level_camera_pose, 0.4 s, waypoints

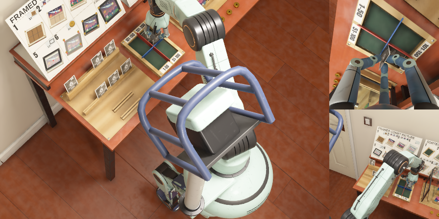R 131 1601 904, 7 99 -7, -75 10 65, 13, tips 0 -16 146, 11 8 146, -11 8 146. Base. Camera 1675, 9 94 34, 99 -10 0
R533900476507599493425510565013t500500500i500500500m500500500 B500500500

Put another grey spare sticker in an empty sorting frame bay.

R531901478512599488426517565017t500499500i504501501m497500501
